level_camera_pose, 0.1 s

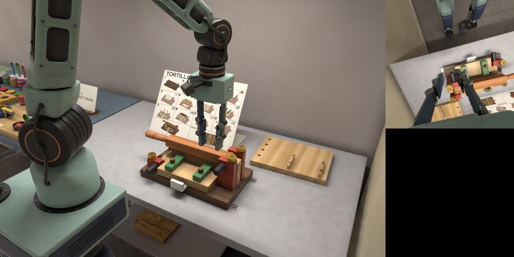R 48 406 730, 1 100 1, -86 0 52, 38. Base. Camera 1500, 0 45 89, 100 0 0
R512601432501600501414500552038 B500500500

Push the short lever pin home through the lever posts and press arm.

done
